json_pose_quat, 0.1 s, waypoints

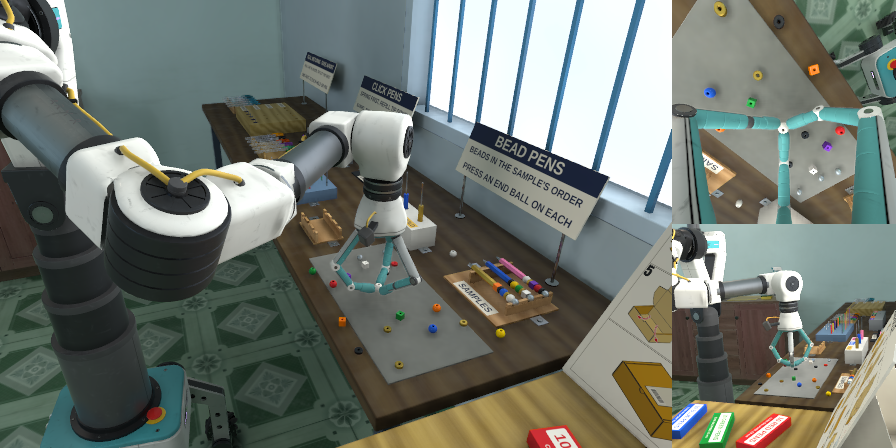R 547 -245 7, 0 0 -100, -45 89 0, 9, tips 0 -12 166, 9 5 166, -10 6 167. Base. Camera 332 -883 506, 19 87 -46, 98 -22 0
{"arm": {"position": [0.547, -0.245, 0.007], "rotation": [0.000, -0.233, 0.972, 0.000], "gripper": 0.009, "thumb": [0.000, -0.012, 0.166], "index": [0.009, 0.005, 0.166], "middle": [-0.010, 0.006, 0.167]}, "base": [0.000, 0.000, 0.000]}

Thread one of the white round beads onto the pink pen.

{"arm": {"position": [0.570, -0.193, 0.034], "rotation": [0.000, -0.229, 0.974, -0.002], "gripper": 0.000, "thumb": [0.000, -0.009, 0.164], "index": [0.004, 0.002, 0.163], "middle": [-0.004, 0.003, 0.163]}, "base": [0.000, 0.001, 0.000]}
